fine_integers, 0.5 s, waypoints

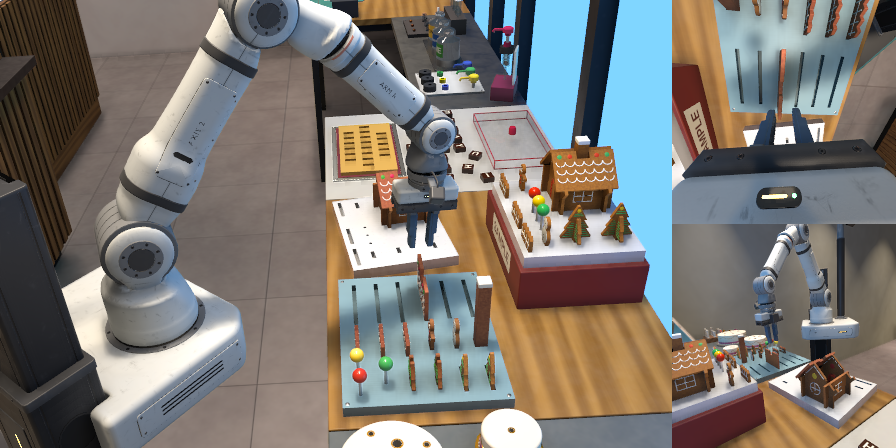R 497 -237 126, -5 5 -100, -76 64 7, 23. Base. Camera -428 -853 874, 63 56 -54, 64 -77 -6
49727,-23694,12585,13109,-28245,-1063,2320,0,0,0

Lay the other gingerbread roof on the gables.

47925,-25530,6713,10943,-29479,24,2320,-15,0,0
